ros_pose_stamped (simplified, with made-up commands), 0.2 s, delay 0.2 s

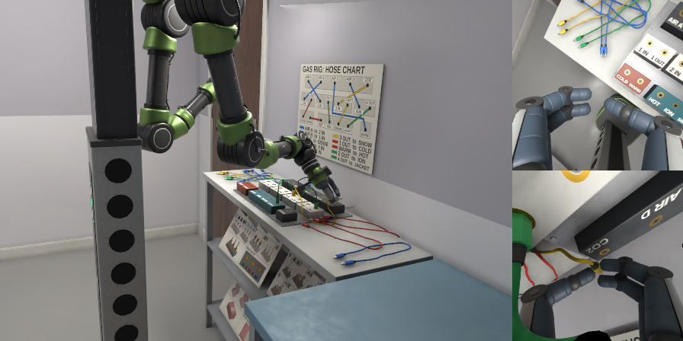R 609 -40 911, 69 -6 -72, 39 87 30, 3, tips 0 -11 130, 12 12 131, -12 7 130. L 355 339 1059, 11 33 -94, 49 -84 -24, 16, tips 0 17 129, 12 -16 131, -12 -16 131. Base. Camera -215 -1118 1334, 41 88 -24, 91 -42 3
right_pose: {position: {x: 0.6093, y: -0.0398, z: 0.9112}, orientation: {x: 0.246, y: 0.895, z: 0.065, w: 0.367}}
right_gripper: {position: 0.0034}
right_thumb: {thumb_x: 0.0000, thumb_y: -0.0115, thumb_z: 0.1297}
right_index: {index_x: 0.0115, index_y: 0.0115, index_z: 0.1310}
right_middle: {middle_x: -0.0115, middle_y: 0.0065, middle_z: 0.1296}
left_pose: {position: {x: 0.3550, y: 0.3386, z: 1.0594}, orientation: {x: -0.954, y: -0.240, z: -0.094, w: 0.151}}
left_gripper: {position: 0.0157}
left_thumb: {thumb_x: 0.0000, thumb_y: 0.0169, thumb_z: 0.1293}
left_index: {index_x: 0.0115, index_y: -0.0160, index_z: 0.1308}
left_middle: {middle_x: -0.0115, middle_y: -0.0158, middle_z: 0.1310}
base: {forward: 0.0000, left: 0.0000, turn_left: 0.000}

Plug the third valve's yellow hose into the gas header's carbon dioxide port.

right_pose: {position: {x: 0.6022, y: -0.0393, z: 0.9439}, orientation: {x: 0.286, y: 0.891, z: 0.081, w: 0.344}}
right_gripper: {position: 0.0000}
right_thumb: {thumb_x: 0.0000, thumb_y: -0.0050, thumb_z: 0.1257}
right_index: {index_x: 0.0115, index_y: 0.0044, index_z: 0.1270}
right_middle: {middle_x: -0.0115, middle_y: 0.0030, middle_z: 0.1276}
left_pose: {position: {x: 0.3549, y: 0.3386, z: 1.0594}, orientation: {x: -0.954, y: -0.240, z: -0.094, w: 0.152}}
left_thumb: {thumb_x: 0.0000, thumb_y: 0.0177, thumb_z: 0.1295}
left_index: {index_x: 0.0115, index_y: -0.0152, index_z: 0.1310}
left_middle: {middle_x: -0.0115, middle_y: -0.0157, middle_z: 0.1310}
